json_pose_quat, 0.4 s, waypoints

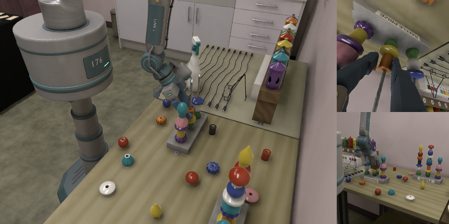R 545 54 111, 56 15 -82, -25 97 0, 36. Base. Camera 829 -688 731, -36 69 -62, 89 46 0
{"arm": {"position": [0.545, 0.054, 0.111], "rotation": [0.301, -0.121, 0.945, 0.039], "gripper": 0.036}, "base": [0.000, 0.000, 0.000]}

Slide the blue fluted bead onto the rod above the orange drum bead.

{"arm": {"position": [0.539, 0.053, 0.116], "rotation": [0.300, -0.120, 0.946, 0.039]}}
